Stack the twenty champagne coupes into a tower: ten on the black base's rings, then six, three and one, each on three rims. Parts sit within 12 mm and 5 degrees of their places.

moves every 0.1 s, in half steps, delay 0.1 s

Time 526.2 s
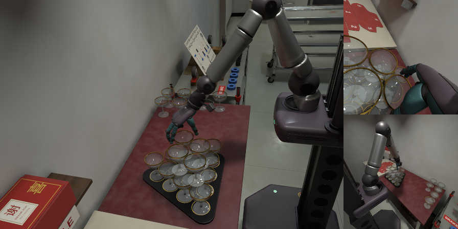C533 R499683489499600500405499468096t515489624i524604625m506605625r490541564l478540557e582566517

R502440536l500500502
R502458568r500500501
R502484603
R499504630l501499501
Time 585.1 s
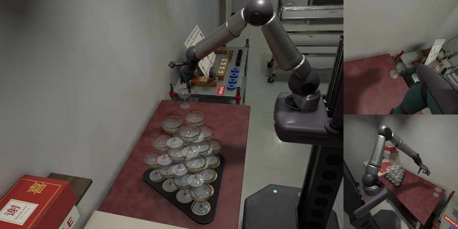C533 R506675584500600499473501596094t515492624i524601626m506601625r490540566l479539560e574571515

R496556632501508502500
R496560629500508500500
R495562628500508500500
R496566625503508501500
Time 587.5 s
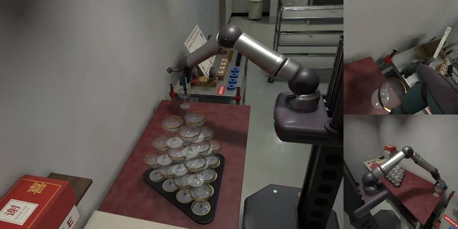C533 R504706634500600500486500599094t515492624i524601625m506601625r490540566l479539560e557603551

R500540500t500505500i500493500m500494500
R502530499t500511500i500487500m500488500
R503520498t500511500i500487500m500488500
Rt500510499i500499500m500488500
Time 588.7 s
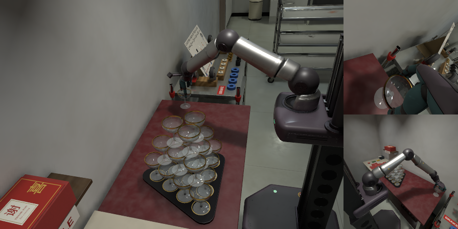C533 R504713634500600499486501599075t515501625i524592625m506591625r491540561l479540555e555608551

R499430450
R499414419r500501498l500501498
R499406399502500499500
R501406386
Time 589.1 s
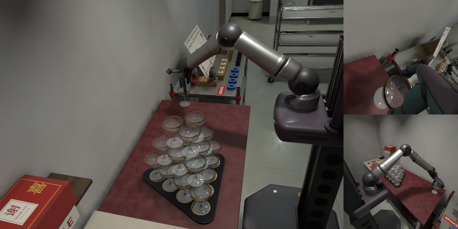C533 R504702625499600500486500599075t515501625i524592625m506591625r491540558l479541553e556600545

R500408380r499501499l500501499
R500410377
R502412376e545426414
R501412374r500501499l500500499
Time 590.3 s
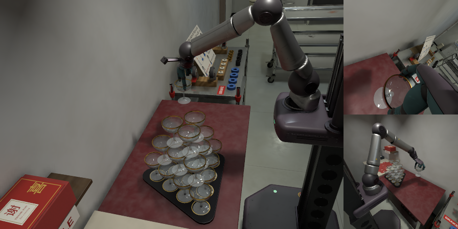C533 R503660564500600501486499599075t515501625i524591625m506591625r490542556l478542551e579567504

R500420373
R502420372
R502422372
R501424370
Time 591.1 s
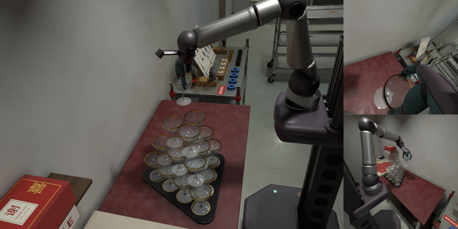C533 R502635521500600501486499599075t515501625i524591625m506591625r490542556l478542551e595561495

R502436365
R501442363
R501450358
R501464366
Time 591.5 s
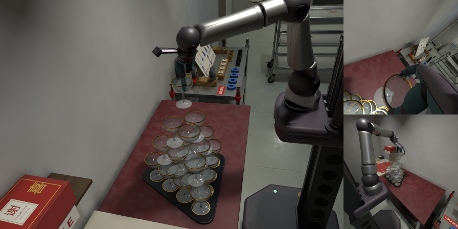C533 R502626501500600500486500599075t515501625i524591625m506591625r490542556l478542551e595562490

R502486376
R502508404
R503526438
R504528470
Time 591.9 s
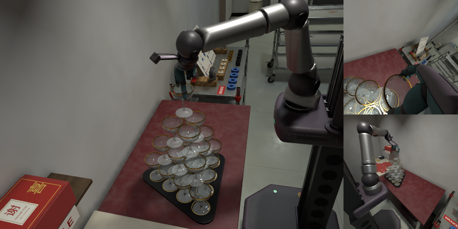C533 R502623479500600501486500599075t515501625i524591625m506591625r490542556l478542551e592565483

hold
hold
R503500501
hold
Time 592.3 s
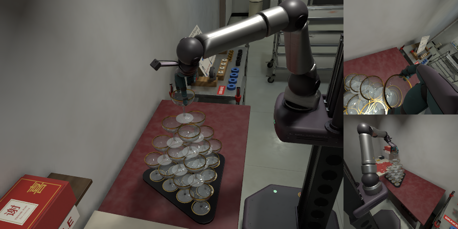C533 R502627476500600500486500599075t515501625i524591625m506591625r490542556l478542551e591566481

hold
hold
hold
R503498505
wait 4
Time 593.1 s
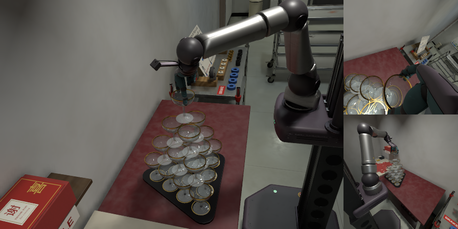C533 R502627477500600500486500599075t515501625i524591625m506591625r490542556l478542551e591566481

R504506500
R503514498
R502520496499500498500
R502520496
R502516499
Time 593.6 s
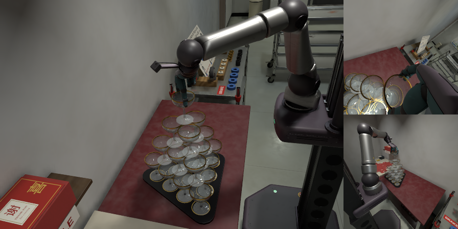C533 R502629476500600500486500599075t515501625i524591625m506591625r490542556l478542551e591567481

R503510501t501515501i499491501m500493500r500501500
Rt500505500i500497500m500498500
R504498502t500499500i500501500m500501500r500499500
Rt500497500i500503500m500503500r500499500
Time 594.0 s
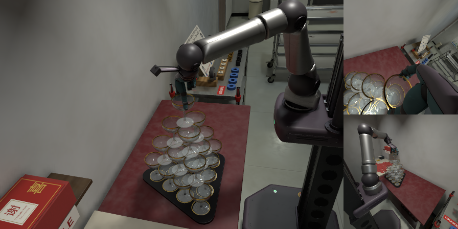C533 R502631476501600500486500599076t515501625i524592625m506592625r490543556l478542551e590567481

Rt500495500i500505500m500505500
Rt500489498i500512499m500513500r500500503l500499504
Rt500491499i500509500m500510500r500499504l500499503
Rt500495500r500499508l501498506
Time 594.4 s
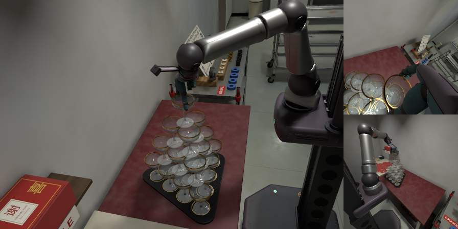C533 R502631476501600500486500599089t515494624i524599625m506598625r490542557l478541551e590567481

Rl500500503
R503494501l500500503
R503484501499500503500r500500502l500500502
R504470502
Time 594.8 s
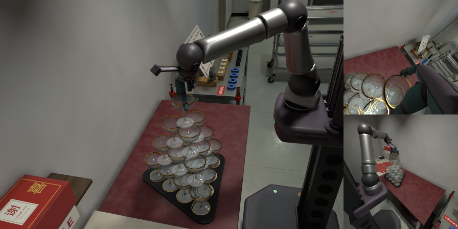C533 R502631476501600500486500599096t515489623i524602625m506604625r490540564l478540557e590567481

R505454504r500500501
R504446511l501500501
R504442523
R504450546t500498500i500504499m500502500
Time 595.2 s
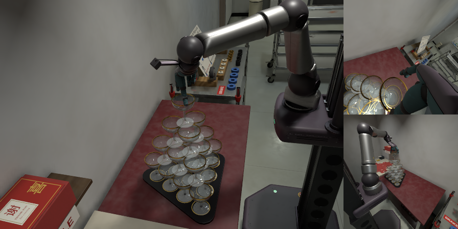C533 R502625476500600500486500599096t515490623i524602626m506604625r490540566l478540558e591566482

R505458576l500499501
R505472604
R507486623
R508494629
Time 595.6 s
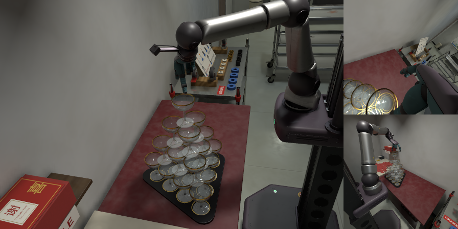C533 R502618486500600499486501599096t515488623i524606624m506606625r490540566l479539559e594564486

R508498625
R507498607
R505498585
R504498555
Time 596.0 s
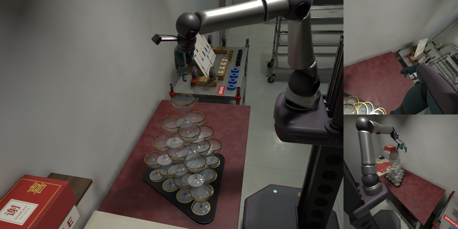C533 R503617506500600499486501599096t515488623i524606624m506606625r490540566l479539560e597561493

R504498530
hold
hold
hold
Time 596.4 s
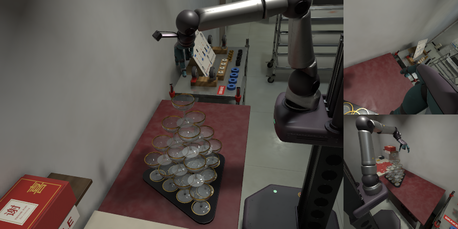C533 R503617513500600499486501599096t515488623i524606624m506606625r490540566l479539560e598560495

hold
hold
hold
hold
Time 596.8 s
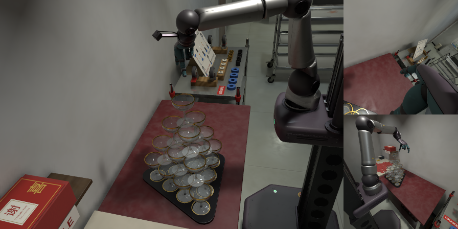C533 R503617513500600500486500599096t515488623i524606624m506606625r490540566l479539560e598560495

hold
hold
hold
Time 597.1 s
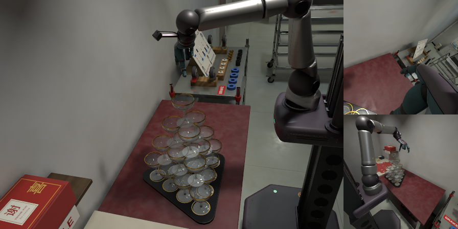C533 R503617513500600500486500599096t515488623i524606624m506606625r490540566l479539560e598560495

hold
hold
hold
hold
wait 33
done
